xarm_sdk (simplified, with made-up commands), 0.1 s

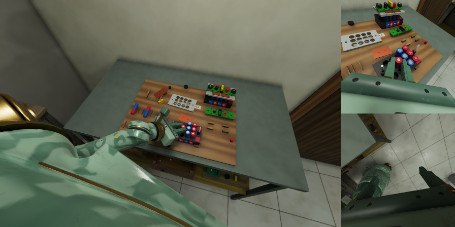R 355 -434 145, 0 0 -100, 0 -100 0, 110. L 396 161 78, 74 -38 -55, -46 -89 -1, 17. Base. Head 32 55. Camera 118 39 609, 49 31 -82, 54 -84 0
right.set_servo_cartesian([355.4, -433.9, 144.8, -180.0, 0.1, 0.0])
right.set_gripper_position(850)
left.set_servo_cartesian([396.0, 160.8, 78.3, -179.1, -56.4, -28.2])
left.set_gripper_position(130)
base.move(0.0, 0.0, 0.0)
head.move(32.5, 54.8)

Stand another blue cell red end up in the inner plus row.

right.set_servo_cartesian([355.6, -434.1, 144.6, -180.0, 0.0, 0.0])
left.set_servo_cartesian([395.9, 161.0, 78.5, -179.1, -56.4, -28.2])
left.set_gripper_position(0)
base.move(0.0, 0.1, 0.0)
